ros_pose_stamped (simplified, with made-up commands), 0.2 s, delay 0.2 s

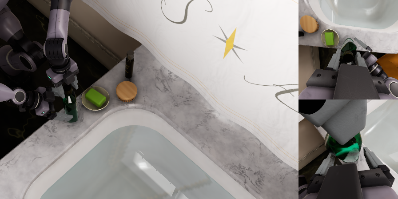R 576 19 83, 41 66 -63, 85 -53 0, 94. L 586 33 198, 16 0 -99, -8 -100 -1, 47. Camera 1228 -405 1475, -28 42 -87, 73 67 9
right_pose: {position: {x: 0.5758, y: 0.0191, z: 0.0828}, orientation: {x: -0.790, y: -0.438, z: -0.376, w: 0.209}}
right_gripper: {position: 0.0939}
left_pose: {position: {x: 0.5855, y: 0.0334, z: 0.1978}, orientation: {x: -0.996, y: 0.039, z: -0.078, w: 0.002}}
left_gripper: {position: 0.0467}

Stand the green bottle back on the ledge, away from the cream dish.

right_pose: {position: {x: 0.5444, y: -0.0310, z: 0.0859}, orientation: {x: -0.790, y: -0.438, z: -0.376, w: 0.209}}
left_pose: {position: {x: 0.5860, y: 0.0342, z: 0.1967}, orientation: {x: -0.960, y: 0.147, z: -0.234, w: -0.035}}
